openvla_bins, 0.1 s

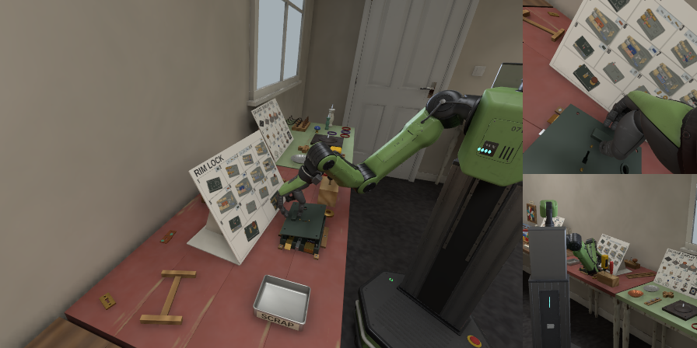R 103 130 823, 14 91 39, -92 -2 38, 27, tips 15 25 124, 24 65 126, 6 68 126, -10 42 56. Base. Camera 550, 3 -89 -45

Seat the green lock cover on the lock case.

128 128 127 128 128 128 32 128 128 128 128 128 128 128 128 128 128 128 128 128 128 128
